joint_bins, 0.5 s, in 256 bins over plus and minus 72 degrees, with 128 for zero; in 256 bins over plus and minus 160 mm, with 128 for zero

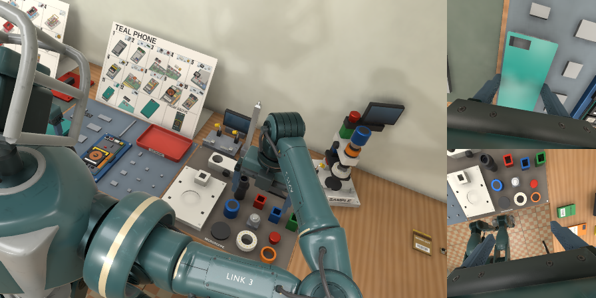R joints 5 105 17 122 -65 100 -144, 309 -368 1052, 0 0 -100, 0 -100 0, 110. L joints 91 73 -110 108 -96 73 -144, 400 370 809, 0 0 -100, 0 -100 0, 77. Torso joints 337. Base. Camera -194 -404 1675, 68 19 -71, 40 -91 14

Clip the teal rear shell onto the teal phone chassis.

128 128 128 128 128 128 128 255 135 120 128 135 131 134 142 156 129 128 128 128
